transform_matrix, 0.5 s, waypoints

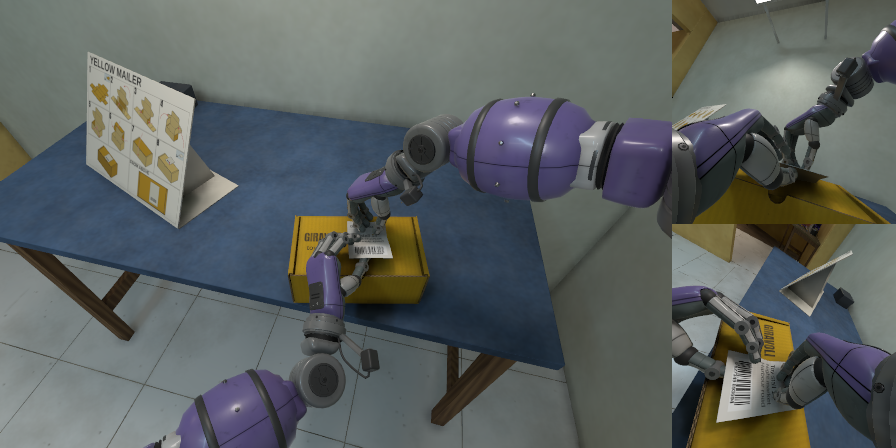R 559 -64 116, -7 -11 -99, 50 86 -13, 11, tips 15 34 125, 21 61 126, 4 60 126, -12 60 122. L 494 -38 129, 79 -55 -26, -56 -49 -67, 21, tips 17 -29 124, 21 -65 125, 4 -64 125, -12 -65 121. Base. Head 0 48. Camera 139 0 590, 67 0 -74, 0 -100 0
right matrix: -0.864 0.499 -0.068 0.559 0.504 0.856 -0.115 -0.064 0.001 -0.134 -0.991 0.116; gripper: 0.011; thumb: 0.015 0.034 0.125; index: 0.021 0.061 0.126; middle: 0.004 0.060 0.126; ring: -0.012 0.060 0.122
left matrix: -0.243 -0.559 0.793 0.494 -0.674 -0.491 -0.552 -0.038 0.698 -0.668 -0.257 0.129; gripper: 0.021; thumb: 0.017 -0.029 0.124; index: 0.021 -0.065 0.125; middle: 0.004 -0.064 0.125; ring: -0.012 -0.065 0.121
base: 0.000 0.000 0.000
head: 0.001 0.836

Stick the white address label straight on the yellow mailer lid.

right matrix: -0.864 0.498 -0.073 0.559 0.504 0.856 -0.120 -0.066 0.003 -0.140 -0.990 0.112; gripper: 0.013; thumb: 0.016 0.034 0.125; index: 0.021 0.064 0.127; middle: 0.004 0.062 0.126
left matrix: -0.242 -0.558 0.793 0.495 -0.674 -0.491 -0.551 -0.038 0.698 -0.669 -0.258 0.128; gripper: 0.019; thumb: 0.015 -0.031 0.124; index: 0.022 -0.064 0.125; middle: 0.004 -0.065 0.125; ring: -0.012 -0.066 0.121
